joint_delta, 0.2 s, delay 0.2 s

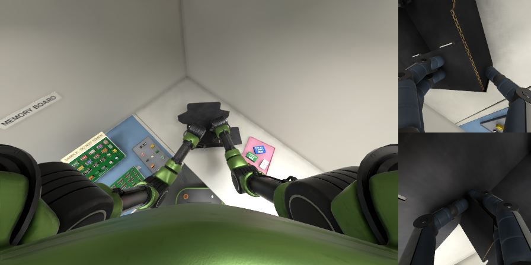R joints -14 11 71 -17 -84 -38, 565 -110 16, 40 28 -87, 43 78 45, 0, tips 0 -3 141, 12 13 148, -12 9 146. L joints -31 4 89 -8 -111 10, 465 44 71, 43 2 -90, -83 41 -38, 62, tips 0 41 146, 12 -39 146, -12 -38 147. Torso joints 812. Base. Head 0 63. Camera 95 0 938, 45 0 -89, 0 -100 0

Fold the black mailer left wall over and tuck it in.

R499500486502505500501t500506498i500484493m500488495 L498476522474504420496t500498499i500500500m500501500 B500500500 E501500
